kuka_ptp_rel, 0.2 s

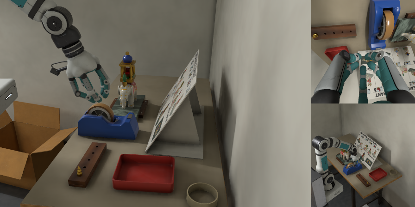R joints -3 -6 135 4 28 -22, 494 31 194, 38 5 -92, 86 36 37, 24, tips 0 -20 146, 19 -6 146, 12 16 146, -12 16 147, -19 -6 146. Torso joints 610. Camera 623 -812 547, 6 91 -41, 100 -6 1

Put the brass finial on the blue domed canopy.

PTP_REL {A1 5.65, A2 1.19, A3 2.27, A4 -0.80, A5 -2.26, A6 -4.52}
GRIP(24.6)
